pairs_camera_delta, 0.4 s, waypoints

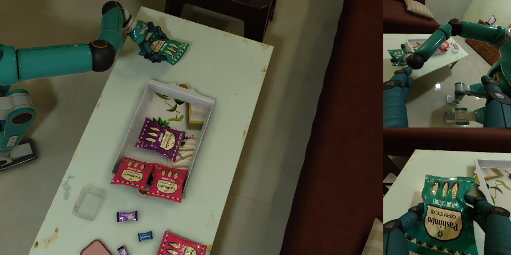R -107 -285 1896, 70 48 54, -24 86 -46, 70, tips 0 -48 145, 12 39 147, -12 40 147. L -411 -541 1648, 21 97 12, -79 25 -56, 126, tips 0 75 145, 12 -74 147, -12 -74 147. Camera 1704, 6 -40 -91

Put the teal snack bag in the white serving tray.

R: position x=+0 y=+0 z=+0 grip=-3 thumb thumb_x=+0 thumb_y=+1 thumb_z=+1 index index_x=+0 index_y=-2 index_z=+0 middle middle_x=+0 middle_y=+0 middle_z=+0 | L: position x=+0 y=+0 z=+0
